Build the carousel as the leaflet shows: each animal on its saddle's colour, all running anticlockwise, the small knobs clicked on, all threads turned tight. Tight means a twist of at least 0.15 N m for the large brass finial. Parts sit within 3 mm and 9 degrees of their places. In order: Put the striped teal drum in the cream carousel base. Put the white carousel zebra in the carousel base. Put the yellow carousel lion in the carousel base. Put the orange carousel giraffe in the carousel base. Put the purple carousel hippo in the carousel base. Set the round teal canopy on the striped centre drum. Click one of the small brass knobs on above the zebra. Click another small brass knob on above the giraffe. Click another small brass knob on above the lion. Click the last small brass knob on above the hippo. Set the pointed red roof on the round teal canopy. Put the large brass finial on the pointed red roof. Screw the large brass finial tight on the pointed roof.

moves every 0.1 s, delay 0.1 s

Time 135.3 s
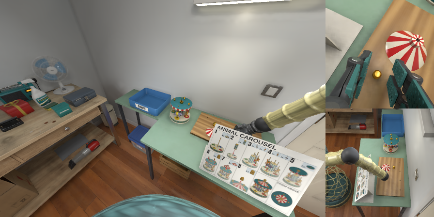C538 R612661368445581521536500593038e628509299

R494507502
R497503501
hold
hold
R500499500500500501462
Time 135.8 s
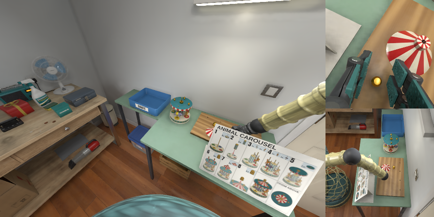C538 R609664369445581521536500593038e628512301

hold
hold
hold
hold
hold
hold
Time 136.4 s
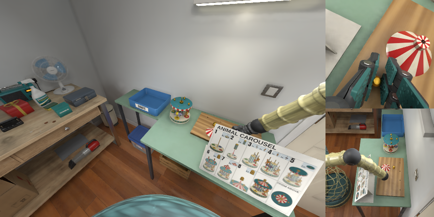C538 R610664369444580521536500593014e628512301

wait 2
Re513503490
Re523507483
Re525508481
Re523508482
Re522509483
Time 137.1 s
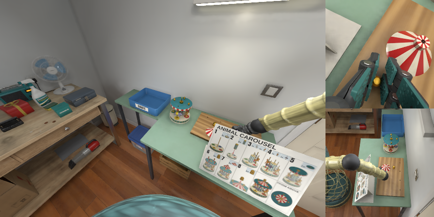C538 R609664370444580521536500593014e635515296

Re521510483
Re520510484
Re519511484
R500496500500501500500e515507485
R499489501500502500500
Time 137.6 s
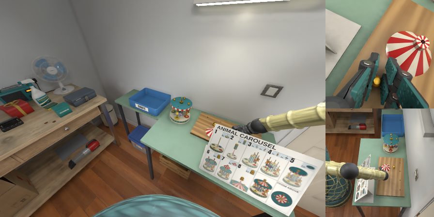C538 R609664369444580521536501593014e646520287

R495480504500504500500
R487471509500508500500
R478467516500511500500
R470468523500513500500
R465472527500513500500
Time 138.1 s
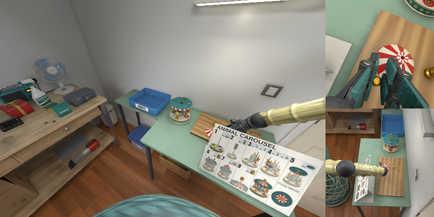C538 R603651375448580529549500587014e644512283

R461476528500512500500
R460477529501512500500
R460478529501511500500
R461479529500511500500
R460479529500511500500
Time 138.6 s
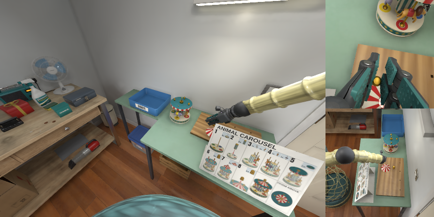C538 R583638391456580539567500575014e628501291

R459479529501511500500
R460479529501512500500
R460479529500512500500
R460479530500511500500
R460479530501511500500
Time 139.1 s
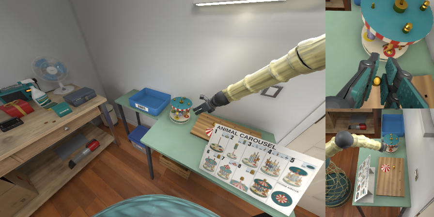C538 R562627407465581548581500559014e604492301

R459480529501511500500
R460481529500511500500
R459482529500511500500e432491511
R460487529501512500500e434496510
R466498525501512500500e441504511
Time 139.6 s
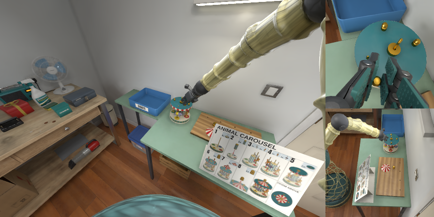C538 R541617423476581554591500541014e571485308

R474508519501511500500e454510512
R486515511501507500500e477511511
R496515503500504500500e496509509
R501508500
hold
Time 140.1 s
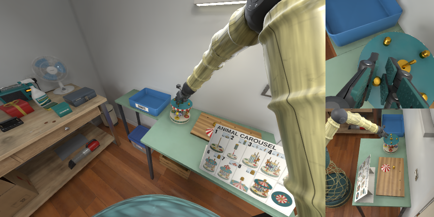C538 R531622430484580557596500527014e550489314

hold
hold
R500501500
R501503499
R501504499
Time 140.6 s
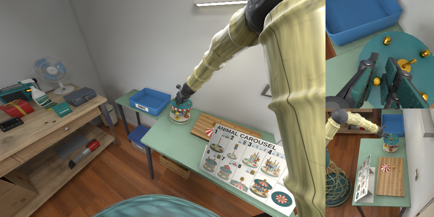C538 R531623430484580557596500527014e551490315

R500505499
R500506500
R500506500
R500505500
R500505500
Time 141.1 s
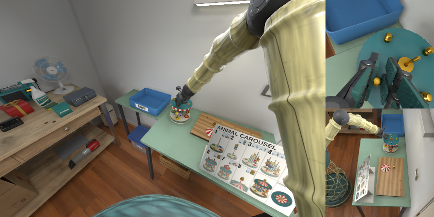C538 R531626430484580557596500527014e553491316

R500504500
R500504500
R500504499
R500505499
R500506500
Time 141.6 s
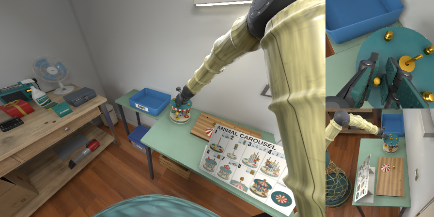C538 R532627431484580558596500527014e555492317

R500508500
R499509500
R500501501500500500500
R500500500
hold
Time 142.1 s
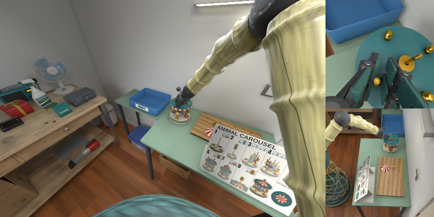C538 R532627430484580558596500527014e555492317

hold
R499500500
hold
R499500500500500500518
hold
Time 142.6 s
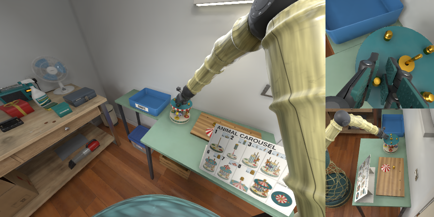C538 R532627430484580558596500527015e555492317

hold
hold
hold
R501493495
R504486488500499500516
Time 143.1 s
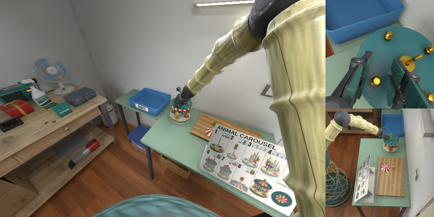C538 R532627430484580558596500527032e556492317

R511480480501497500500
R520480474501494500500
R532489472501492500500
R539500472501491501500
R543509474501492501500
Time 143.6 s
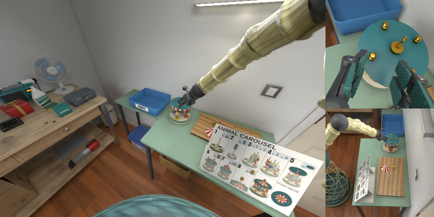C538 R544620416478579557593499537048e581485306

R545513476501492501500
R543514476501492501500
R543515476501492501500
R543515476501493501500
R543515477501493501500
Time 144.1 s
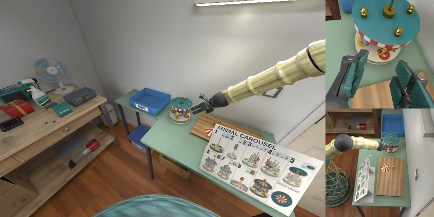C538 R565627404469577556587500549048e611493298

R543515477501493500500
R543515477501493500500
R542514476501493501500
R542515476501493501500
R542517477501493501500e536521474
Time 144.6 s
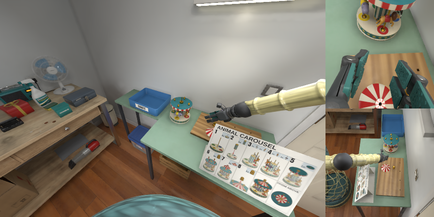C538 R590635390460575553579499561048e640505281

R539519480500492501500e532523478
R530523487500493501500e526526487
R518525496501494500500
R504523502501495500500
R496516506
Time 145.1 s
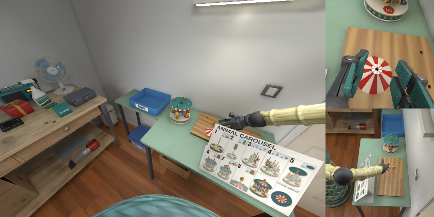C538 R603648384453574548571499571048e653519275

R494508504
R497502502500500500500
hold
hold
R497505503
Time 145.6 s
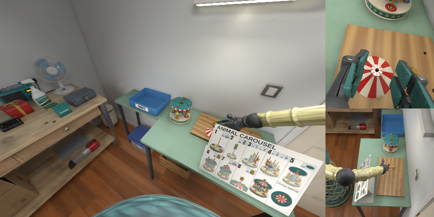C538 R602650386452573548570499571048e653521277

R493510506
R490514508
R490513509
R492511507
R495506505
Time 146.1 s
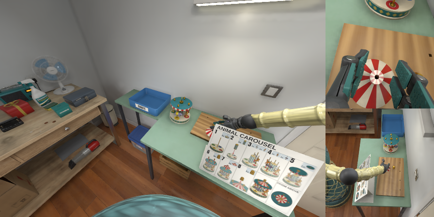C538 R598656389452574548570500571048e652525282

R497503501
R499500500
hold
R500500500500500500460
R500500500500500500460
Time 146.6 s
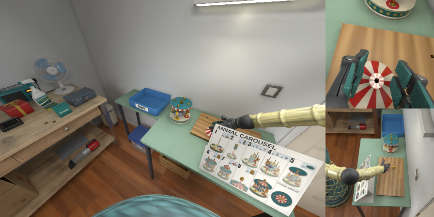C538 R597657390452573548570500571047e652527284

R500500500500500500460
R499499500500500500470
hold
hold
hold
R499490500500501500500
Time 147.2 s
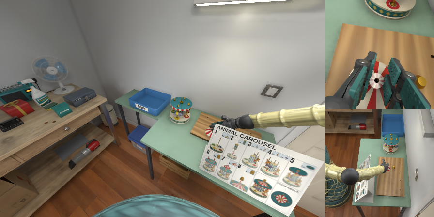C538 R597657390452573548570500571023e652527284

R498478502500502500500
R493465506500504500500
R487456510500505500500
R482452514500506499500
R480451518500506499500
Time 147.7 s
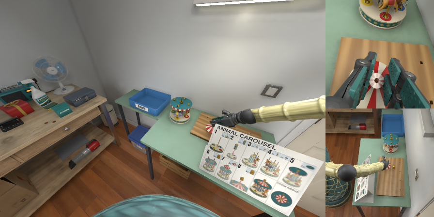C538 R595644392454573551574500567023e647516282

R477453520500506500500
R474455522500507500500
R472457524500507500500
R470460526500507500500
R468463529500507500500
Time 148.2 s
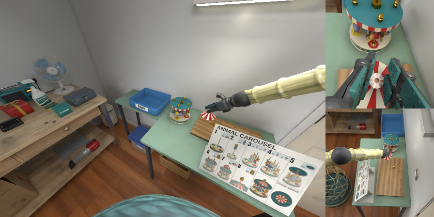C538 R583619404461573556582499558023e627495286

R467468530500507500500
R464472532501508500500
R462477532501509500500
R461480534501509500500
R460483534500509500500e437492520
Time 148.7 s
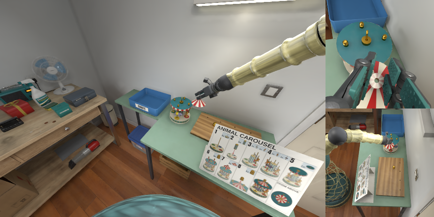C538 R565602421470573561589500545023e598483295

R459486535500509500500
R460490535501509500500
R465500532501509499500
R471511526500509499500
R483518516500507500500
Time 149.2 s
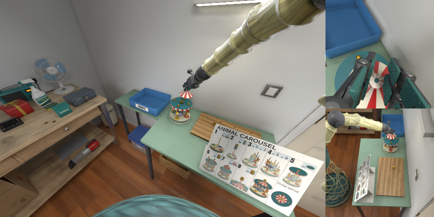C538 R545596439480574565595499530023e562482306

R494519506501504500500
R501512501
hold
hold
hold
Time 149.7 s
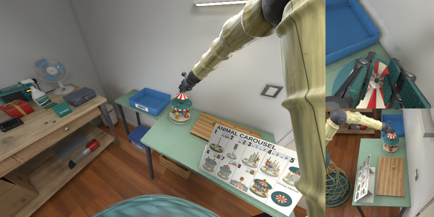C538 R540603444485573567597499523023e554486311

hold
hold
R502500499
hold
R501500500
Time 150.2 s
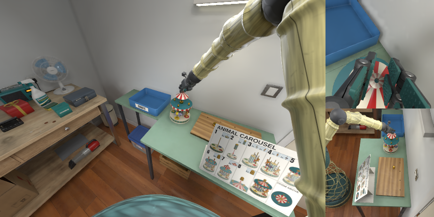C538 R540603444485573566597499523023e555486311

hold
R500500500
hold
R499503499
R500509499499500500500
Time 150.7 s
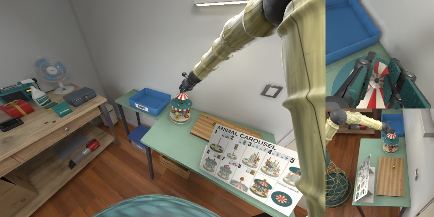C538 R541604444485573566597499523023e556486312

R500516500
R500523500
R500526500
R501526500
R500520500
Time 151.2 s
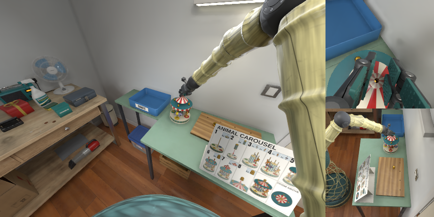C538 R541616444485574566597499523023e561493317

R500514499
R500510500
hold
hold
hold
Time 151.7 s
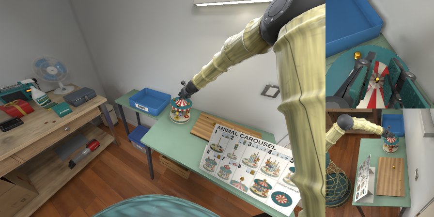C538 R541620444485574566597499523023e564495319

hold
hold
R499499499
hold
R499499500
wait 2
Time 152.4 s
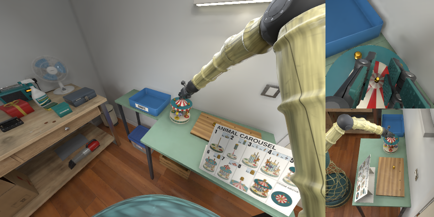C538 R540619444485574566597499523023e564495319

hold
R499500499500500500517
hold
R499499500
hold
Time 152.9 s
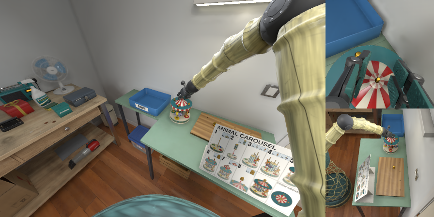C538 R540619444485574566597499523040e564495319

hold
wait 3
R501493493
R503486486499499500510
R510483478495497499500
R520486474490496497500
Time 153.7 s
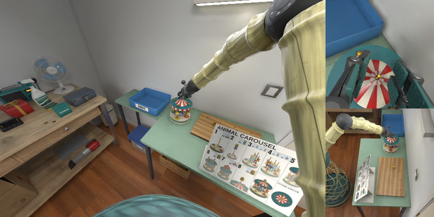C538 R541617441485574565597499524041e564492316

R531498474487495496500e473486489
R541510478486494495500
R548520481486494495500
R549524483487494495500
R546525483488494495500
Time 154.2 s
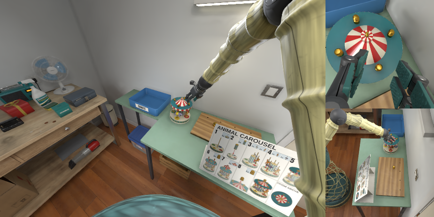C538 R558617428484587547594499533050e556487312

R546525484488494495500
R548525484488494494500
R548526484488494494500
R546525484488495494500
R546525484489495494500
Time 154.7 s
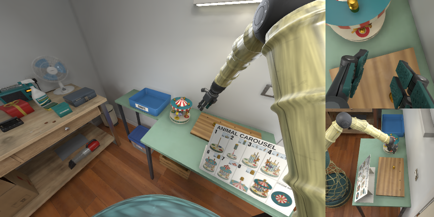C538 R583631419488596525590500544050e560495319

R545526485489494493500
R543529485490494493500
R535534488491495494500
R527536491492496494500
R514531495494498496500
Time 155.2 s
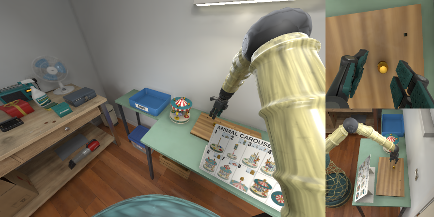C538 R606646411497600505585500553050e565509328

R505522497497499497500e501517509
R500511499e501507504
Re500502501
hold
hold
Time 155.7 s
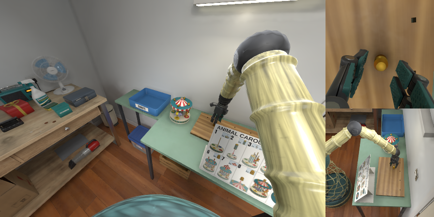C538 R610656409501600499584499555050e565517333

hold
hold
R501507500
R502515500
R502521500
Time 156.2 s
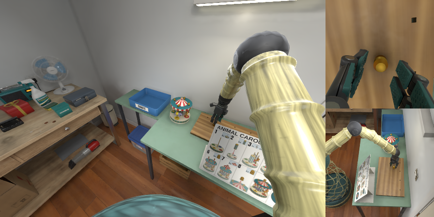C538 R610659409501600500584499555050e566519334

R501522500
R500517499
R500510500
R500504500
hold
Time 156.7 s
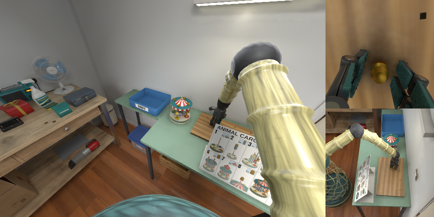C538 R611667409501600499584499555050e567524336

hold
R500500500500500500460
R500500500500500500460
R500500500500500500460
R499499500500500500471
hold
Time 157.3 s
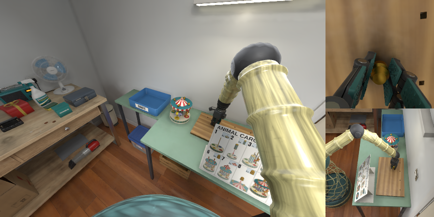C538 R611667409501600500584499555025e567524336

hold
hold
hold
R499493500500498500500
R498485500500495500500
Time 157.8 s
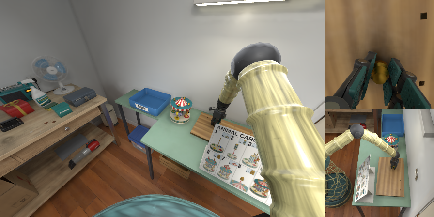C538 R611667409501600499584499555024e567524336

R495476502500491500500
R490473504500487500500
R485471507500484500500
R480472508500482500500
R476472511500482500500
